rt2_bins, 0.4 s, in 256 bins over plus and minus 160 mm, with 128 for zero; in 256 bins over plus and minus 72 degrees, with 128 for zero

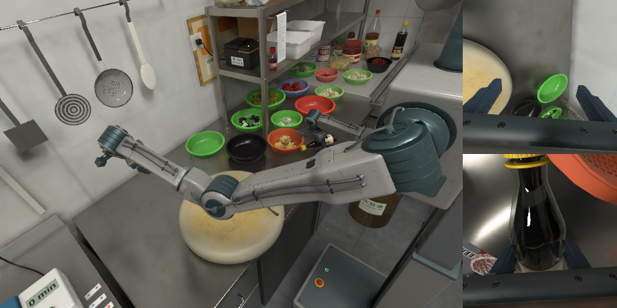R 472 -416 820, -18 -29 -94, 86 -51 0, 59. L 814 433 1165, 43 -37 -83, 82 -23 52, 110. Camera 58 676 1715, 56 -52 -64, -75 -66 -12

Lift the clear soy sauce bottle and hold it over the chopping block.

0 109 129 141 130 127 128 141 128 128 128 128 128 128 0
